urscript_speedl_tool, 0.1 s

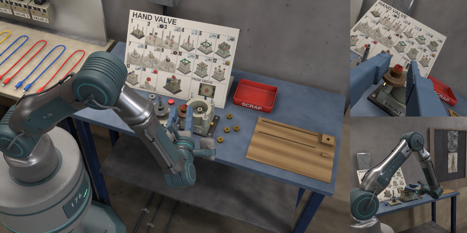R 34 919 848, 11 -1 99, 97 -20 -11, 34. Base. Camera 1055, -1 75 67, 100 1 0

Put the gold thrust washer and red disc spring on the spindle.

speedl(in_tool([-0.056, -0.020, 0.142, 0.00, 0.00, 0.00]), a=5)
rq_move(159)
set_base([0.000, 0.000, 0.00])
